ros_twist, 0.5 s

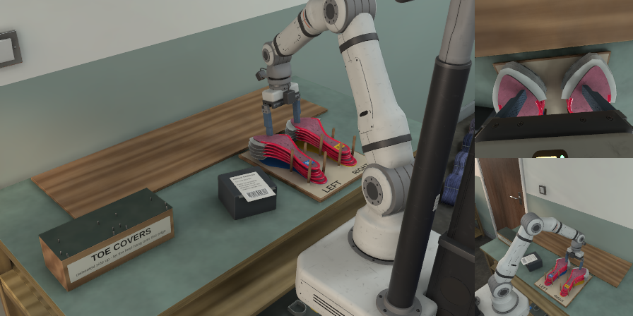R 540 -169 83, -17 -1 -99, -1 -100 1, 110. Base. Camera -419 921 833, 63 -59 -51, -68 -73 1

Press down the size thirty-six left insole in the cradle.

twist: {linear: {x: -0.028, y: 0.001, z: 0.114}, angular: {x: 0.00, y: 0.00, z: 0.00}}
gripper: {position: 0.110}
cmd_vel: {linear: {x: 0.000, y: 0.000}, angular: {z: 0.000}}
